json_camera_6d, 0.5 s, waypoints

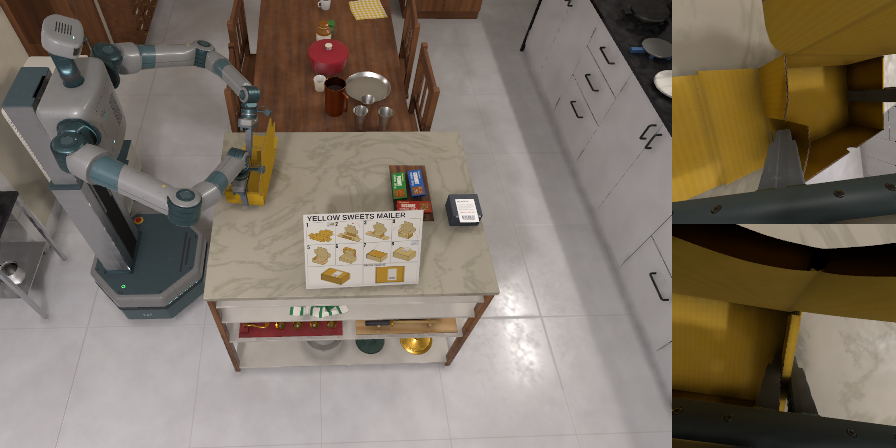R -372 -94 2033, -3 57 82, -8 81 -57, 9. L -379 -298 2148, -8 93 35, -5 35 -94, 0. Base. Camera 1637, 3 -57 -82
{"right": {"position": [-0.372, -0.094, 2.033], "rotation": [0.996, 0.086, -0.024, -0.084, 0.815, -0.573], "gripper": 0.009}, "left": {"position": [-0.379, -0.298, 2.148], "rotation": [0.996, 0.089, -0.022, -0.052, 0.349, -0.936], "gripper": 0.000}, "base": [0.000, 0.000, 0.000]}

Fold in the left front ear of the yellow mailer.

{"right": {"position": [-0.372, -0.094, 2.033], "rotation": [0.996, 0.083, -0.016, -0.077, 0.816, -0.573], "gripper": 0.004}, "left": {"position": [-0.413, -0.270, 2.129], "rotation": [0.996, 0.083, -0.029, -0.057, 0.371, -0.927], "gripper": 0.000}, "base": [0.000, 0.000, 0.000]}
